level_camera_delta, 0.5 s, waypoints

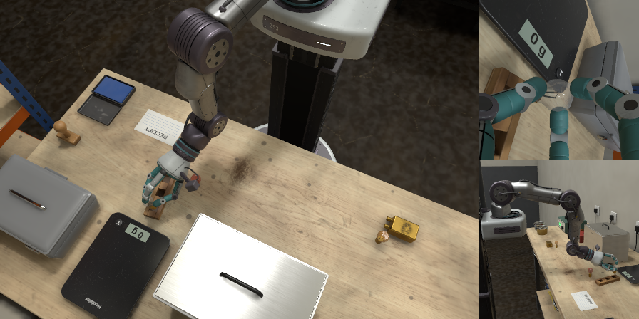R -235 800 317, -62 43 -66, -75 -57 34, 22, tips 0 -18 123, 14 8 123, -16 9 123. Camera 875, -3 89 46, 100 3 0

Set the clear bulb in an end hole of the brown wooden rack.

R499509504507493517485t500502499i498497499m501499499
